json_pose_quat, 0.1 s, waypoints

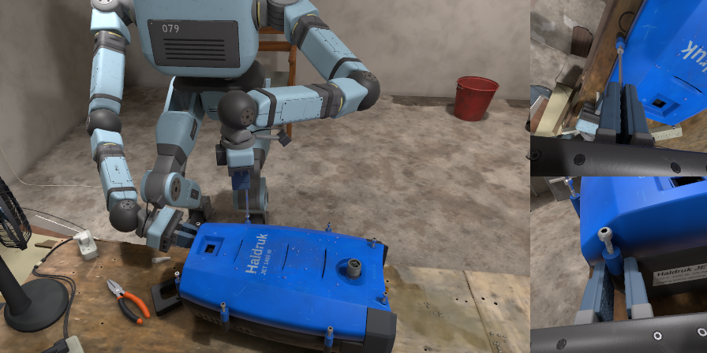R 708 126 101, 6 96 -27, 100 -6 0, 15. L 672 236 249, 0 -1 -100, 97 25 0, 3. Camera 1342 374 742, -81 -10 -57, -12 99 -1
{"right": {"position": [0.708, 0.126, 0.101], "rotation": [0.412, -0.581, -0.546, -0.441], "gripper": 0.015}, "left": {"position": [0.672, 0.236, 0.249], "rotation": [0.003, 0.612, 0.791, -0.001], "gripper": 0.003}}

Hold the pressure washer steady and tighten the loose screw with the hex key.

{"right": {"position": [0.708, 0.125, 0.101], "rotation": [0.412, -0.584, -0.546, -0.438], "gripper": 0.000}, "left": {"position": [0.667, 0.235, 0.248], "rotation": [-0.002, 0.758, 0.653, 0.000], "gripper": 0.000}}
